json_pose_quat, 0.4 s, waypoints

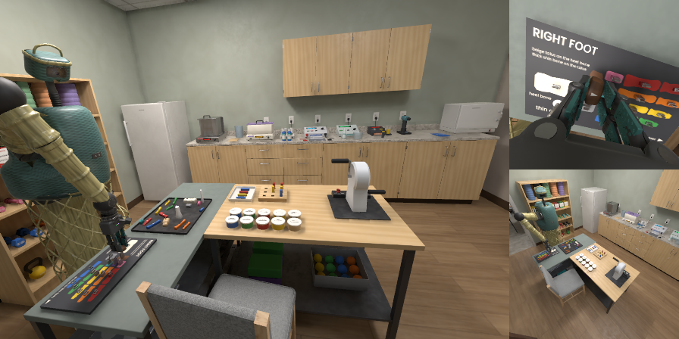R 517 -333 77, 0 0 -100, -1 -100 0, 25. Base. Camera 1313 -1060 712, -16 93 -33, 99 15 -6
{"arm": {"position": [0.517, -0.333, 0.077], "rotation": [0.001, 1.000, -0.007, 0.000], "gripper": 0.025}, "base": [0.000, 0.000, 0.000]}

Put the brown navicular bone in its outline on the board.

{"arm": {"position": [0.516, -0.334, 0.072], "gripper": 0.013}}
